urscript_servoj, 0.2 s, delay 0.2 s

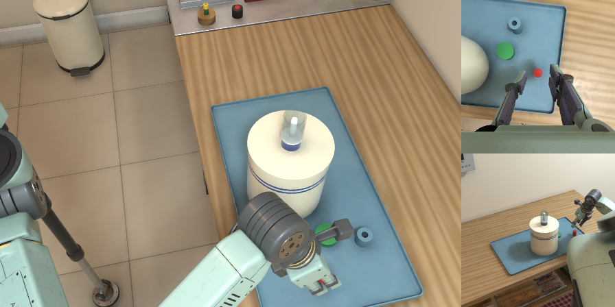R joints 56 87 -66 108 -94 91 20, 769 11 97, 35 20 -91, 50 -86 0, 42. Torso joints 579. Camera 691 -310 853, -13 57 -81, 98 21 -1
servoj([0.9703, 1.5238, -1.1529, 1.8836, -1.6408, 1.5938, 0.3572])
rq_move(166)
set_torso([0.579])

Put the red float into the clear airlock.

servoj([0.9829, 1.4780, -1.2093, 1.9056, -1.6945, 1.5524, 0.3543])
